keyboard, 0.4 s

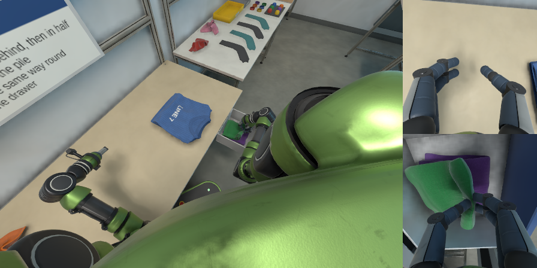R 305 848 468, 0 100 0, 87 1 -49, 1, tips 0 -6 144, 12 12 145, -12 13 146. L -498 626 198, -40 79 46, 65 -11 75, 39, tips 0 28 145, 12 -28 147, -12 -28 146. Base. Head -26 63. Camera 1600, 0 89 45, 100 0 0

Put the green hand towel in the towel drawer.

R> d19 f23 s11 x1
